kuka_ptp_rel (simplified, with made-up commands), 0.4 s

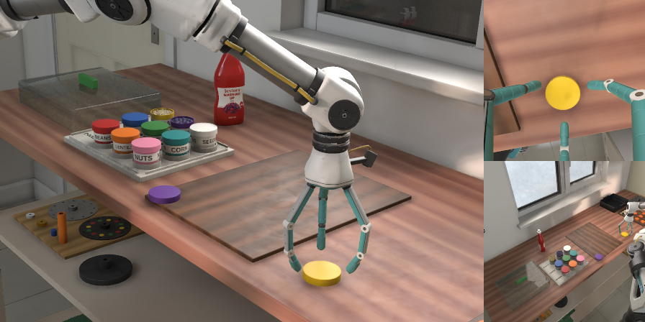R joints 58 124 -118 62 -41 56 -86, -69 -847 968, 0 0 -100, -100 -6 0, 87, tips 0 -50 200, 43 25 199, -43 25 199. Torso joints 459. Base. Camera -1226 -797 1603, 93 7 -37, 9 -100 2

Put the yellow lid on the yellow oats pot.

PTP_REL {A1 -0.26, A2 0.00, A3 0.28, A4 0.43, A5 -0.13, A6 -0.19, A7 0.39}
GRIP(87.8)
